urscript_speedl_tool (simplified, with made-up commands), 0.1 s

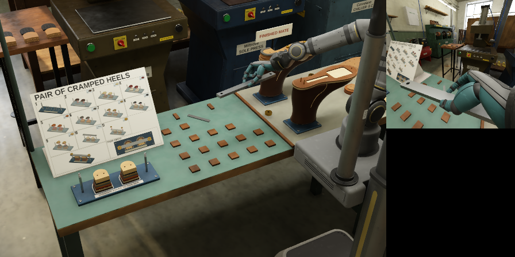R 186 912 1545, -57 73 -39, -56 0 83, 9, tips 14 24 104, 13 54 105, 5 37 53. Base. Camera 1133, -1 59 81, 100 2 0

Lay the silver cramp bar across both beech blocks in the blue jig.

speedl(in_tool([0.002, 0.002, 0.005, 0.00, 0.00, 0.00]), a=5)
rq_move(255)
set_thumb([0.000, 0.000, 0.000])
set_index([0.000, 0.000, 0.000])
set_middle([0.000, 0.000, 0.000])
set_base([-0.005, 0.265, 0.00])
